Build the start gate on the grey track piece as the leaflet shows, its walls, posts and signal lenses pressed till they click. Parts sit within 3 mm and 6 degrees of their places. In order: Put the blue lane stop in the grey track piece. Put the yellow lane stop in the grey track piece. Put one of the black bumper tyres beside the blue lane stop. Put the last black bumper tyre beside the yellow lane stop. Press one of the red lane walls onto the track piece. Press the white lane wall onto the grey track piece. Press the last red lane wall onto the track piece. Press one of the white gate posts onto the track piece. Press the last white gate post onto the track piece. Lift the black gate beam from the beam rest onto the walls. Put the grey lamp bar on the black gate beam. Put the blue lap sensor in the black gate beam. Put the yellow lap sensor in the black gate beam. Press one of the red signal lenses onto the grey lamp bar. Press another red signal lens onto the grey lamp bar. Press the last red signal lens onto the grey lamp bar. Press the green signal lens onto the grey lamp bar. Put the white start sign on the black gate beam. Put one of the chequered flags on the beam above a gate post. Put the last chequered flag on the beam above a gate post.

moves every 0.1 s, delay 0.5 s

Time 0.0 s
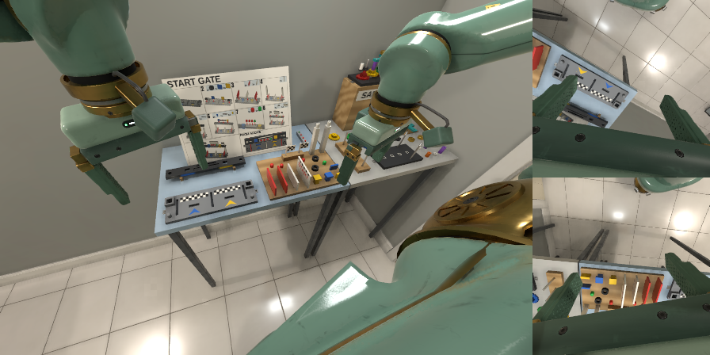C548 R550577324500600499419499442110e606492290 L460558300500600500418500442110e411498248

hold
R498500505500502500500 L494501496
R496500513500505500500 L484502492
R492499525500509500500 L471504486
R488499535500512500500 L460507481
R487500538501513500500 L452508477
R488500536501513500500 L448508474
R490499530501511500500 L446508472
R493500522501508500500 L445509472
R496500513501505500500 L444509473
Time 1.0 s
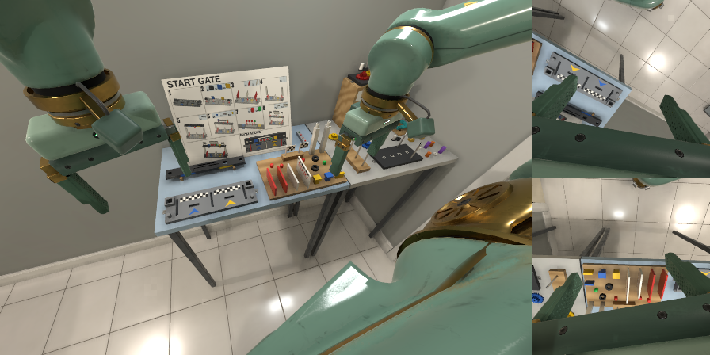C548 R547577334500600499412499452110e603493299 L449560295500600500418500442110e402499240

R498499505 L445509473
L445509473
L445509472
R500500500 L444509473
L445508473
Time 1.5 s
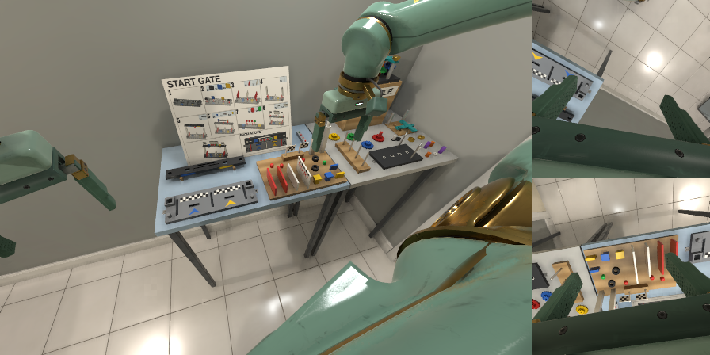C548 R542578347500600499405500468110e596495309 L421565281501600500418501442110e386504218

L450508475
L456507478
L464505483
L473503487e502496489
L483502492e503493494
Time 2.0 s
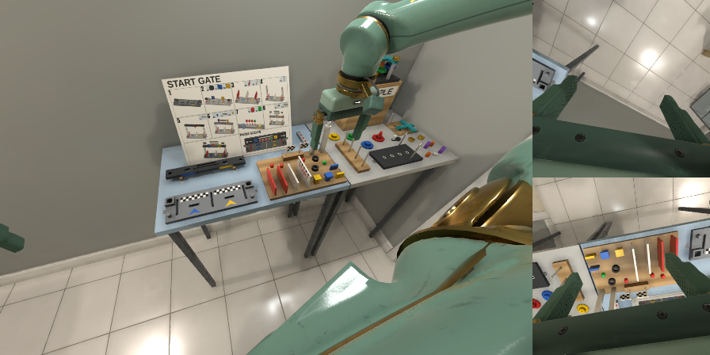C548 R542578348500600500405500468110e596495309 L392570268501600500418501442110e378511197

hold
L498499499
hold
hold
hold
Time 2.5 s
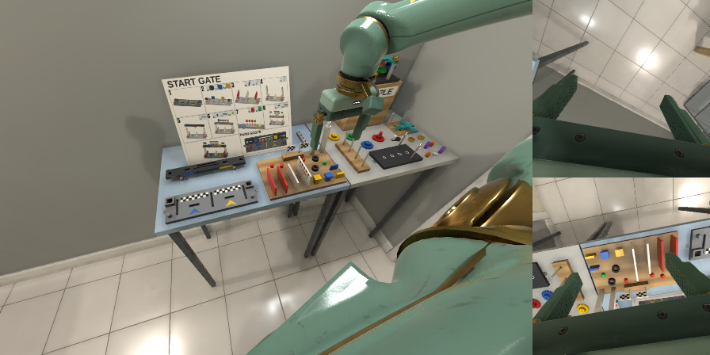C548 R542578348500600500405500468110e596495309 L376573259501600500418501442110e378513188

hold
R502499500500501500500
R506499501500504500500
R512499503501508501500
R517499504502511501500e513506492
R522500504502514500500e516509490
R526501504502518500500e518511488
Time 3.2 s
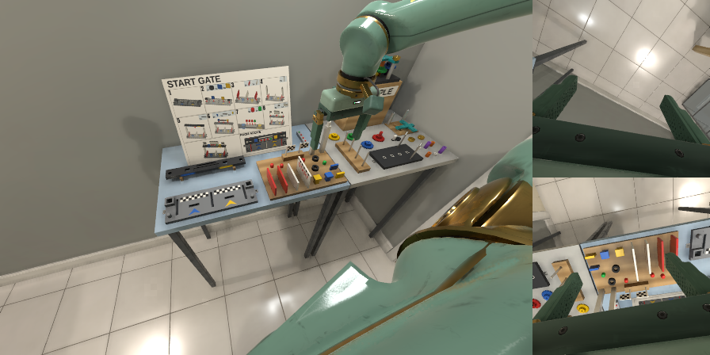C548 R542577348500600500405500468110e596495309 L375573259500600500418500442110e378512187

R528503504502521500500e519514487
R529505503501523501500e520516487
R529509501501525501500e521520487
R527512500500526502500e521524488
R524516498499526502500e519527490
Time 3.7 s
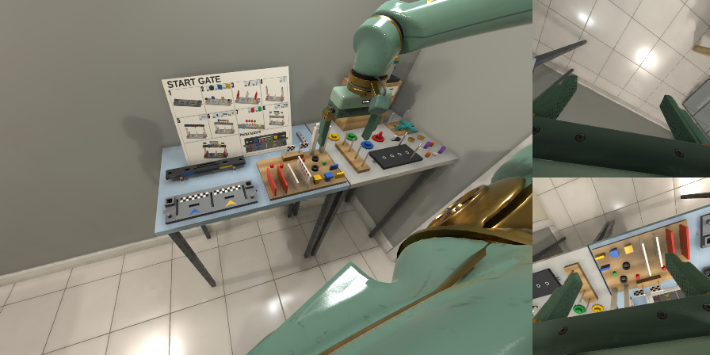C548 R550578350499600502401500486110e603498304 L375573259501600500419500442110e378512187

R520519498499526502500e517529492
R516521497498525501500e514531495
R511522497497524501500e511532498
R505522498497522501500e508531501
R500521499498520501500e505530504
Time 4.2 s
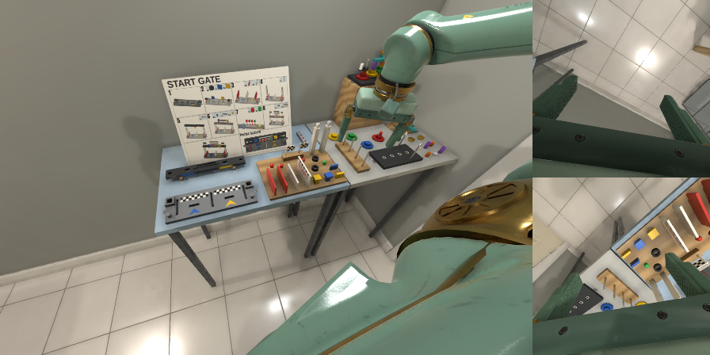C548 R564582351497600504405496530110e614510297 L375573259501600500419500442110e378512187

R497520499498518500500e503527505
R495517499498517499500e501524506
R494515501499515499500e499521507
R493512502500512498500e497517509
R493510502500510498500e497513508
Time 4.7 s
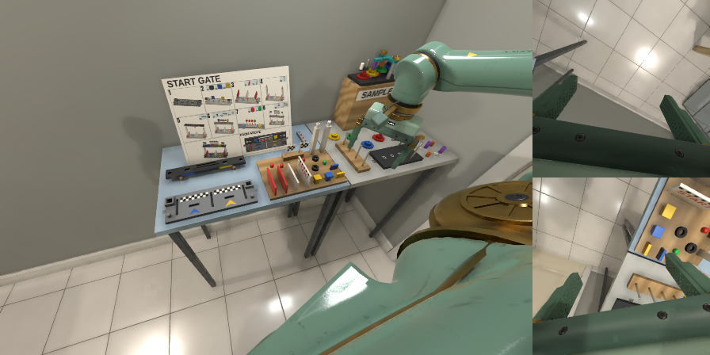C548 R570593350496600501426496567110e620526296 L375573259501600500418500442110e378512187

R494507502500509498500e496512509
R495505502500507499500e497509506
R496503502501505499500e497503505
R498503500500503499500e499503503
hold
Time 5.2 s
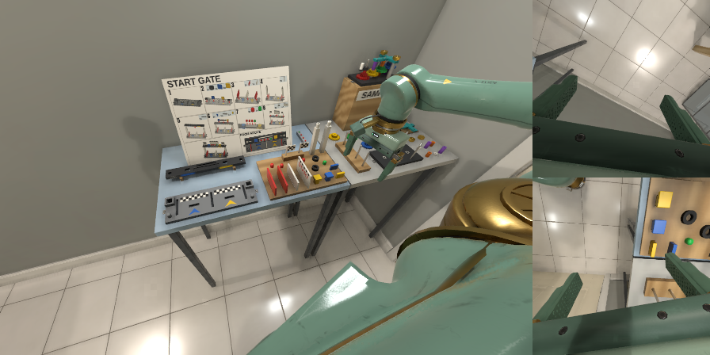C548 R567601351498600500447499585110e619536301 L375573259500600500418500442110e378512187

R500499501500501500500
L501500499
hold
hold
B501500499
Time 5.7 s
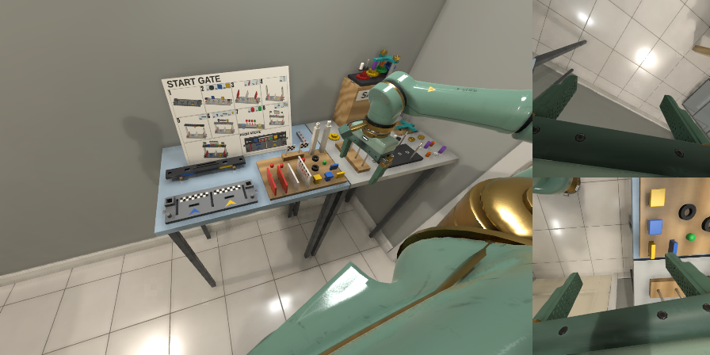C548 R564604351500600500456500590110e618539303 L375573259500600500418500442110e378512187

R500500499 B504500498
B508501496
B512501493
B515502491
B519502489
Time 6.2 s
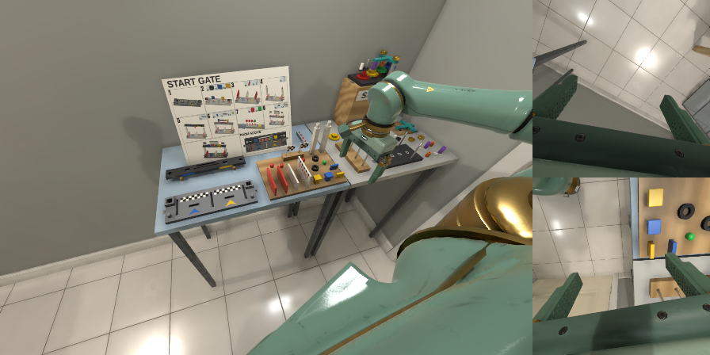C548 R564604352500600500457500590110e617539303 L375573259500600500418500442110e378512187

B523502487
B525502486
B527503485
B529503484
B529503483
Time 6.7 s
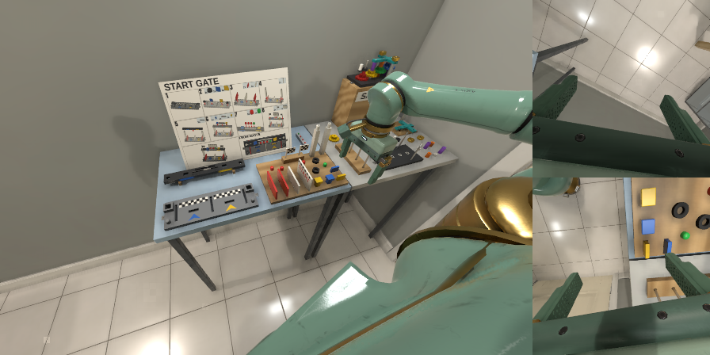C548 R564604352500600500457500590110e617539303 L375573259500600500419500442110e378512188

B529503483
B529503483
B528502484
B526502486
B524502487
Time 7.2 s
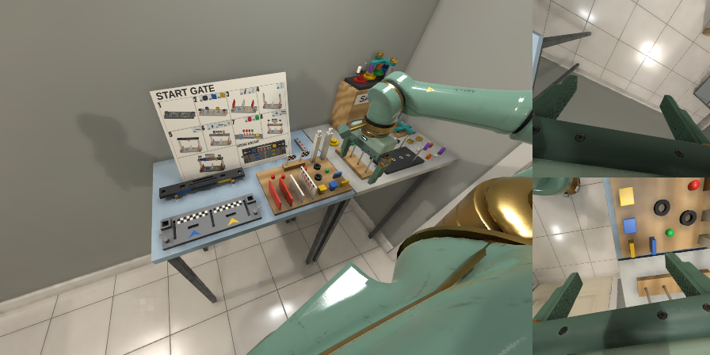C548 R564604352500600500457500590110e618539303 L375573259500600500418500442110e378512187

B521502488
B517502490
B514502492
B510501494
B506500497
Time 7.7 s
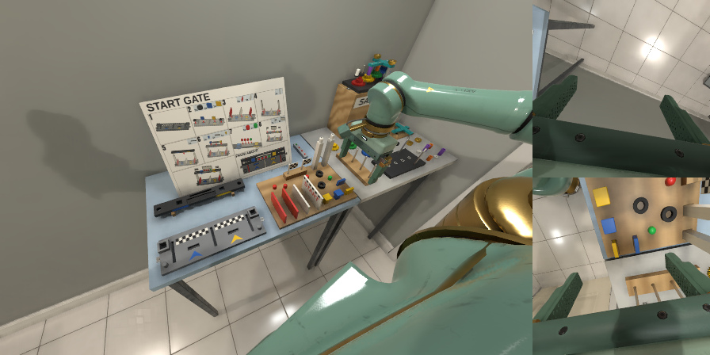C548 R564604352500600500457500590110e618539303 L375573259500600500418500442110e378512187

hold
hold
hold
hold
hold
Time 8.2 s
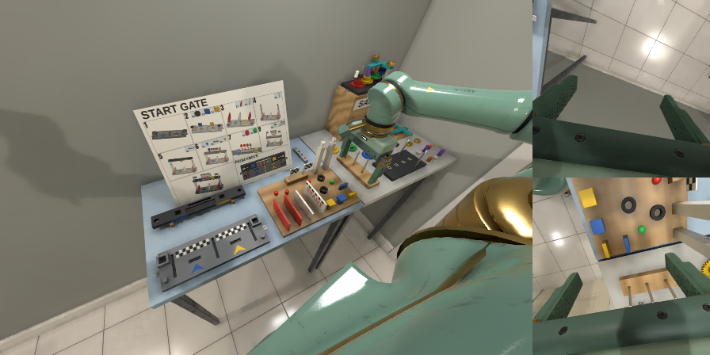C548 R564604352500600500457500590110e618539303 L375573259501600500418500442110e378512187

R498504503
R496509505500500500460
R496520505500499500460
R498529504500499500460
R499532502500499500460
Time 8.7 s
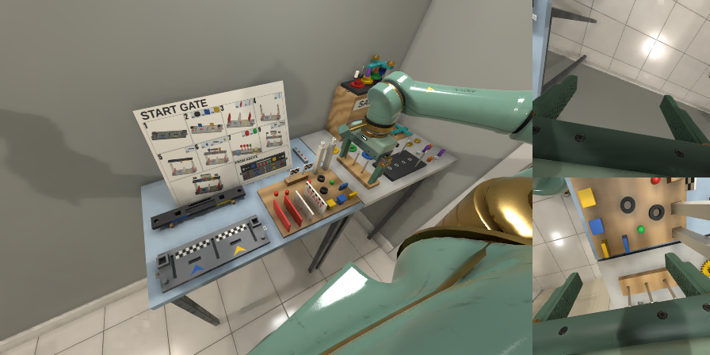C548 R564604352500600500457500590110e617539303 L375573259500600500418500442110e378512187

R500529500501500500467
R500522499501500500500
R500515499
R500508500
hold
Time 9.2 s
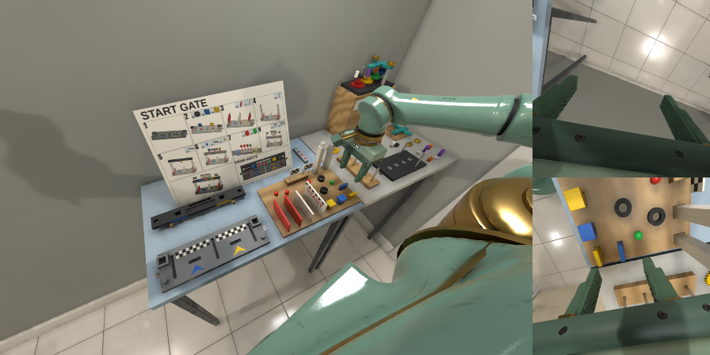C548 R563615354500600499456501590030e615540308 L375573259500600500418500442110e378512187

R500499500
hold
hold
hold
R500507500
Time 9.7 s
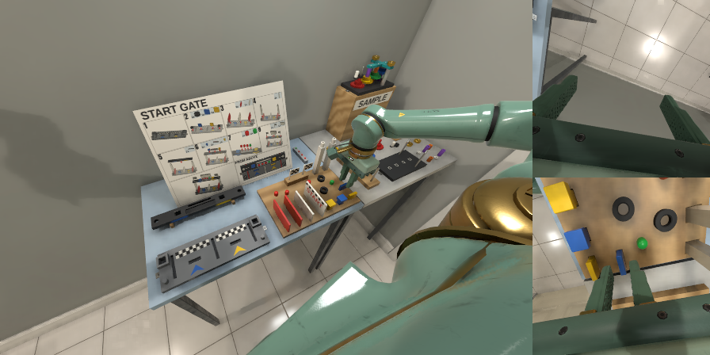C548 R563623354500600500456500590022e613540309 L375573259500600500419500442110e378512187

R500514500500500501500
R500516499
R500513499
R500507499
hold
hold
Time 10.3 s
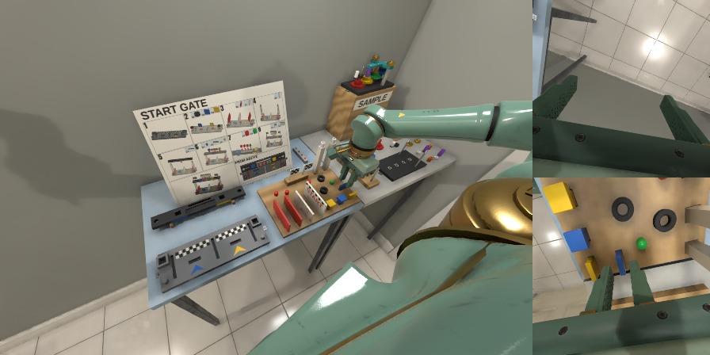C548 R563624354500600500456500590022e613541310 L375573259500600500419500442110e378512187

R501500500500500500478
hold
hold
hold
R500498499
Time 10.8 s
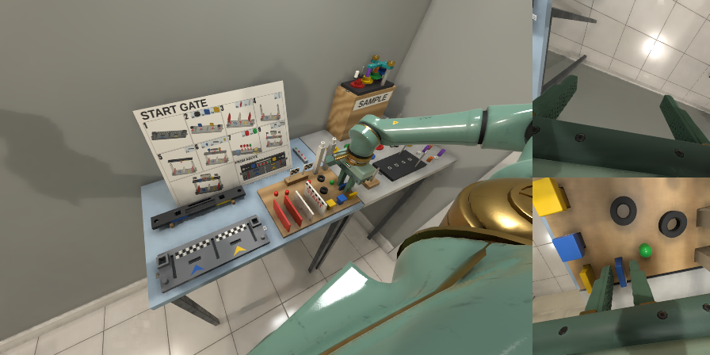C548 R562629354499600500456500590022e612541311 L375573259500600500418500442110e378512187

R500489499
R499478499
R494465497
R486457493
R472459485
R458469478
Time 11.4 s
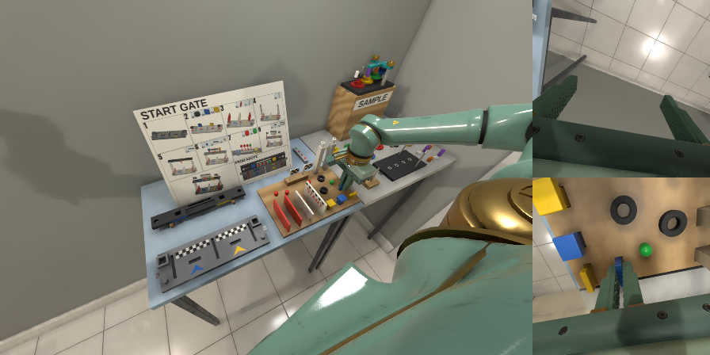C548 R563628354499600500456500590007e612541311 L375573259500600500418500442110e378512187

R449483474
R445495472
R444501470
R444503470e462504536
R444504470
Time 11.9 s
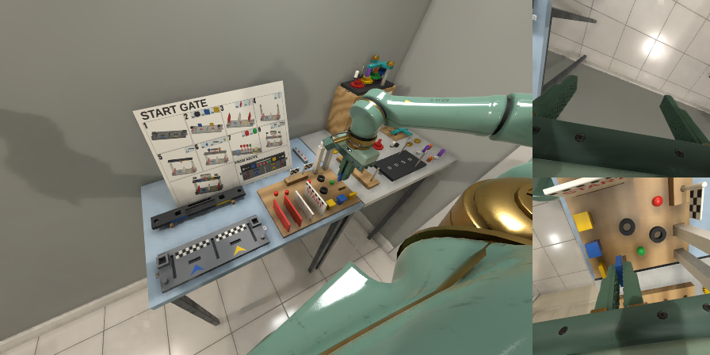C548 R552609348499600500456499590007e613539310 L375573259500600500418500442110e378512187

R444504471
R445505470
R445504470
R444503470
R444503469
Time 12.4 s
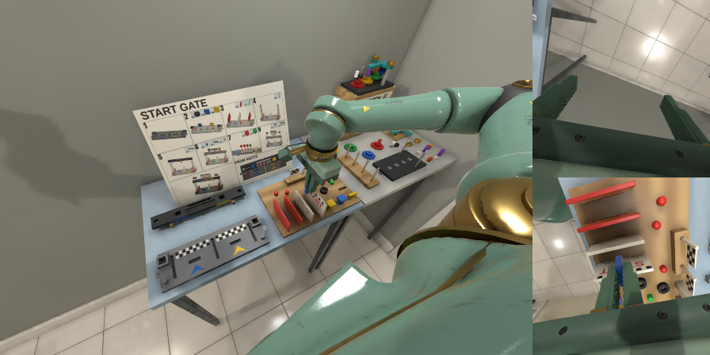C548 R523608333500600500456500590007e595542328 L375573259500600500418500442110e378512187

R444504470
R444504470
R444504470
R445504471
R446507472
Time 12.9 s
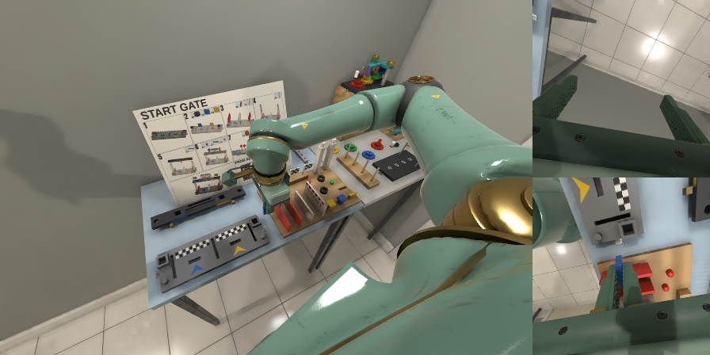C548 R495610317500600500456500590007e563547341 L375573259500600500418500442110e378512187

R448511472
R458518477
R470523484
R484523492
R494520498
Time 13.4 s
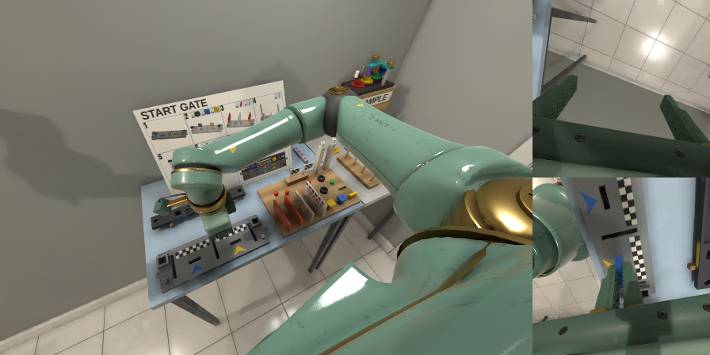C548 R466613302501600500456500590007e528552338 L375573259500600500419500442110e378512187

R499512501
R500504501
hold
hold
hold
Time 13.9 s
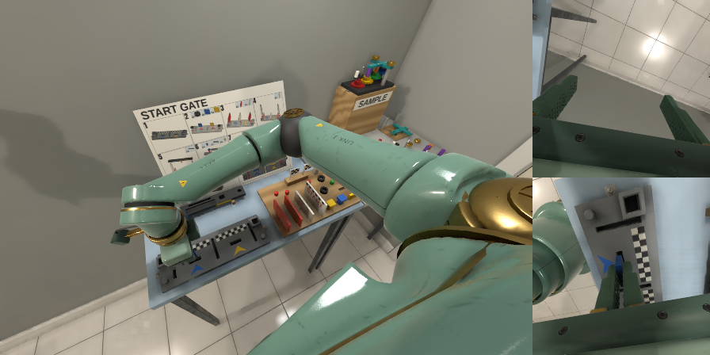C548 R452624294500600500456500590007e514559331 L375573259500600500418500442110e378512187

R502500500
R504501500
R503502499
R501503500
R500504500
R501504500
R501504499
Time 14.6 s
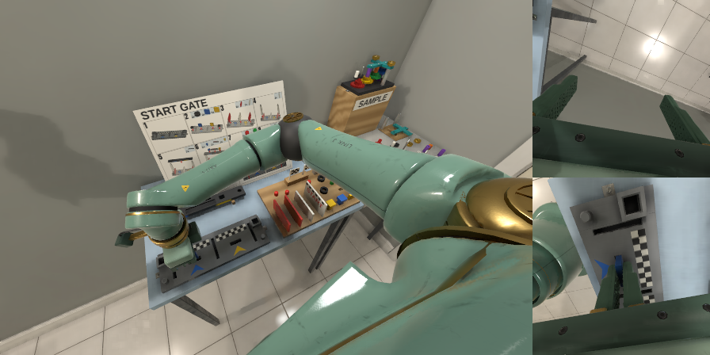C548 R453625294500600500456500590007e515560331 L375573259500600500418500442110e378512187

R500505500
R500505500
R501504500
R501502499
hold
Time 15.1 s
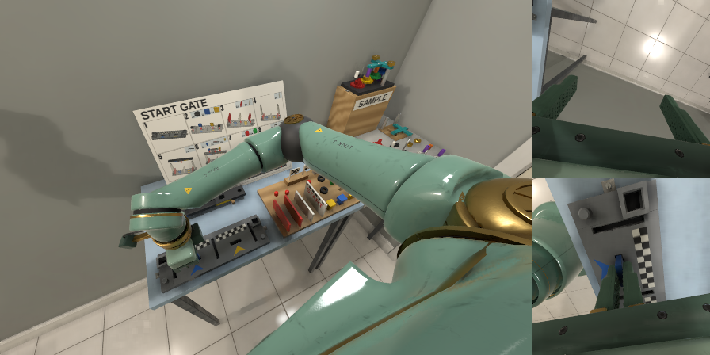C548 R453627294500600500456500590007e515561331 L375573259500600500419500442110e378512187

hold
hold
R501500500500500500510
R501500500500500500508
hold
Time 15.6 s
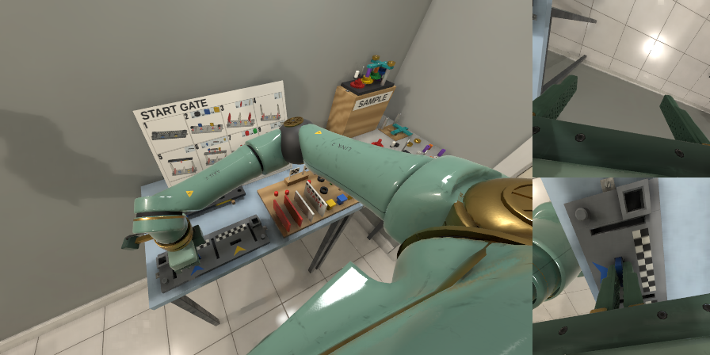C548 R453629294499600500456500590007e515562331 L375573259500600500418500442110e378512187

hold
R500498499
R500489499
R503480501
R515476507
R530477513500500500507
R543482518
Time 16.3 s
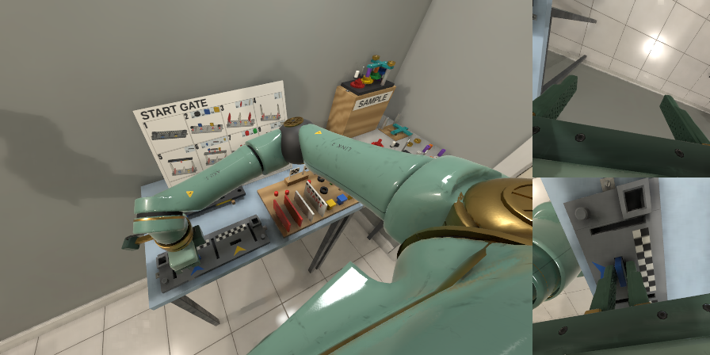C548 R453629294499600500456500590015e515562331 L375573259500600500418500442110e378512187

R551489522e553493517
R555494523
R557495523
R557494524
R557494524
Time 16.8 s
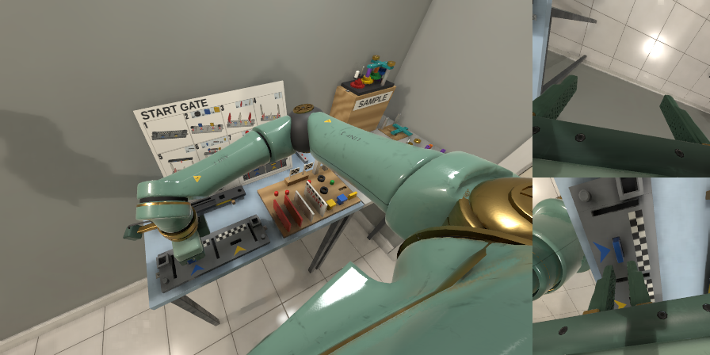C548 R462619298499600500456499590022e526555337 L375573259501600500418500442110e378512187

R556494524
R556494524
R556494524
R557495523
R557495524
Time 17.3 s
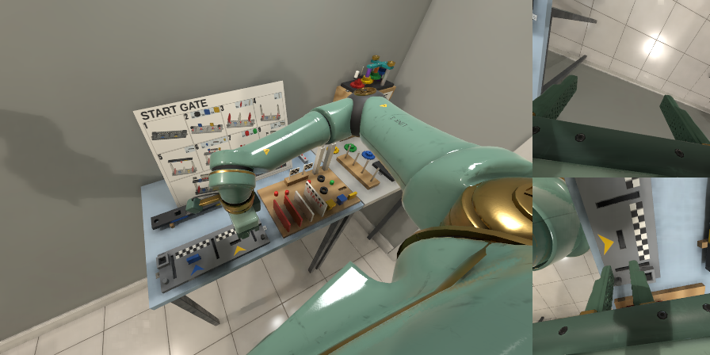C548 R490615310499600500456499590022e559550341 L375573259501600500419500442110e378512187

R557494524
R556494524
R556494523
R557495524
R557497524
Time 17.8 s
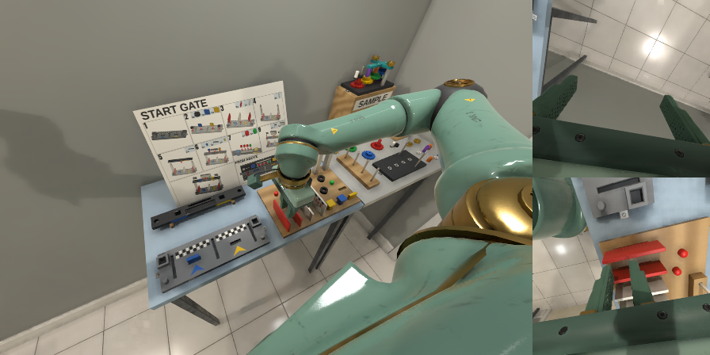C548 R516613321498600500456499590022e587545333 L375573259501600500418500442110e378512187

R555502524500500499500e522497466
R551509522e515499474
R539519516500500499500e508500485
R526527510
R513527505
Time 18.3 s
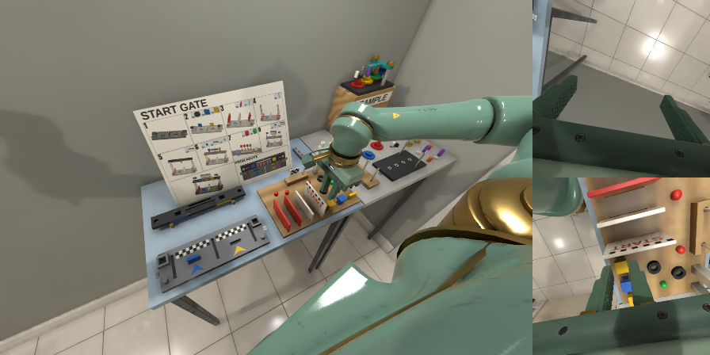C548 R547610335498600500456499590022e615539307 L375573259501600500418500442110e378512187

R504520502
R501510500
hold
hold
hold
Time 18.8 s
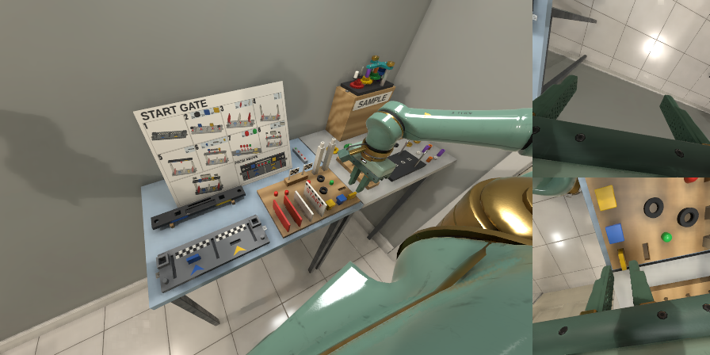C548 R567619344499600499456500590022e619539300 L375573259500600500419500442110e378513187

R499507500
R499514500
R500516500
R500514499
R500508499
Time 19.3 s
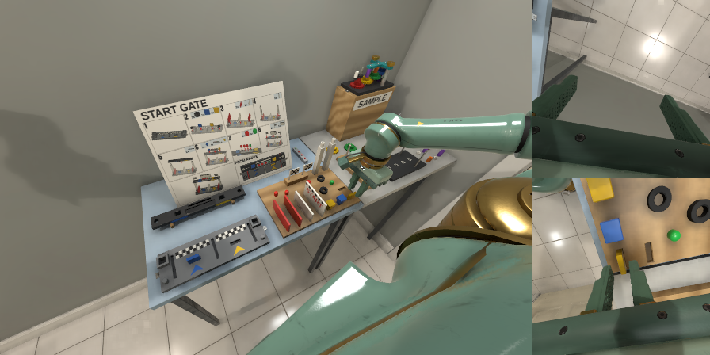C548 R567622344499600500456500590022e619539301 L375573259500600500419500442110e378512187

hold
hold
R500499500501500500478
hold
R500500500500500500500
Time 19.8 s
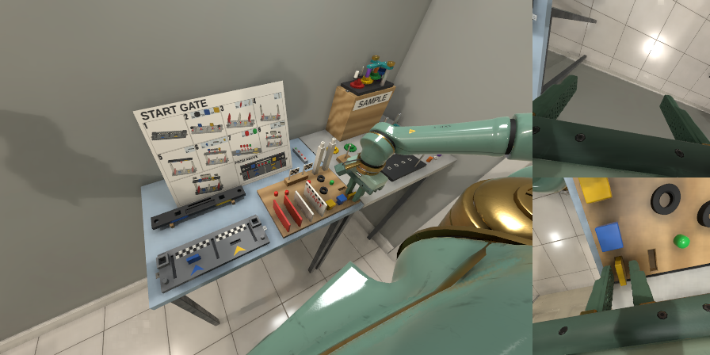C548 R567629344499600499456500590022e617540304 L375573259500600500418500442110e378512187

hold
R501498499
R500489499
R499478499
R496465498
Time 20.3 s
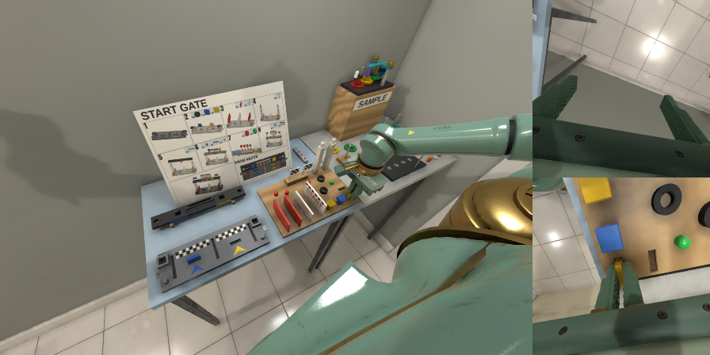C548 R567629345499600500456500590007e617540304 L375573259500600500418500442110e378512187

R490456495e505499490
R476455490e500501500
R462463484e493502513
R451479480
R445495477
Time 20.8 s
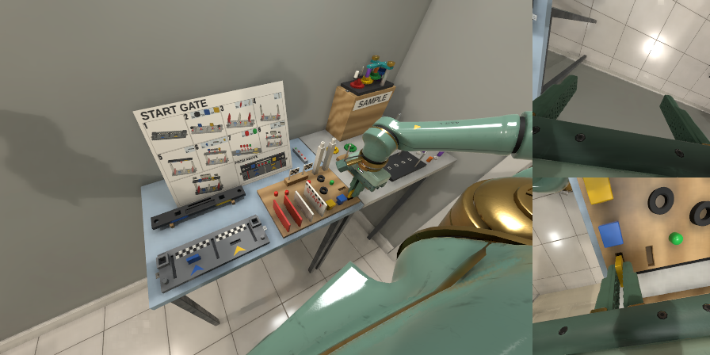C548 R566621344499600500456499590007e619539301 L375573259500600500419500442110e378512187

R442505476
R442509475
R443510475
R443510476e447508543
R443510476e441509539
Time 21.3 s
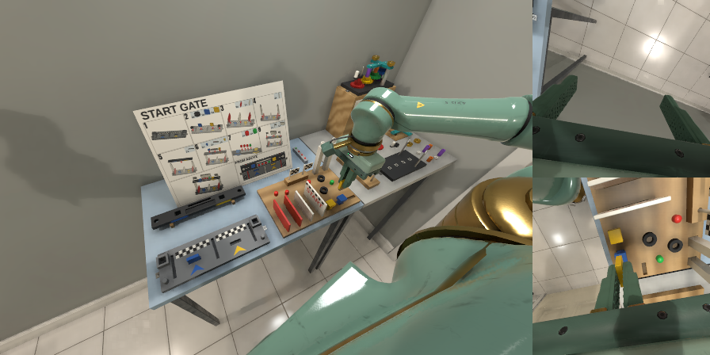C548 R547606336500600500456500590007e614540309 L375573259500600500418500442110e378512187

R442510476
R442511475
R442511475
R443510475
R446511476
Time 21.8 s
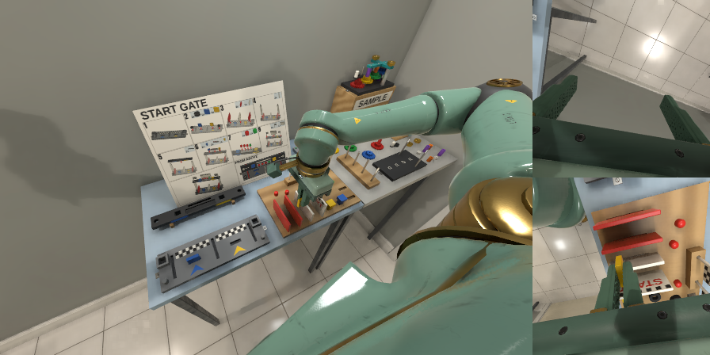C548 R517610323501600500456500590007e588544332 L375573259500600500418500442110e378512187

R453514480
R464518484
R479520491
R492518497
R499511499
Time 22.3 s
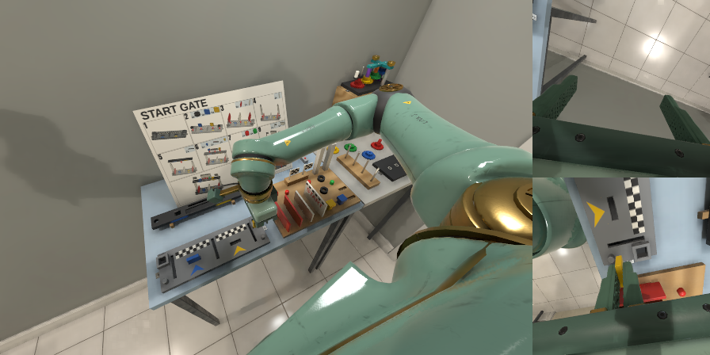C548 R488616311501600500456500590007e553552341 L375573259500600500419500442110e378512187

R500504499
hold
hold
hold
R501502500
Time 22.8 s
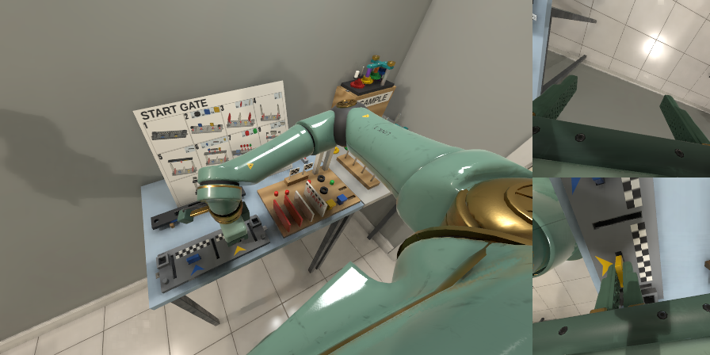C548 R478625306500600500456500590007e542558340 L375573259500600500418500442110e378512187

R501504500
R500505500
R500504500
R501504500
R501505500
R500505500
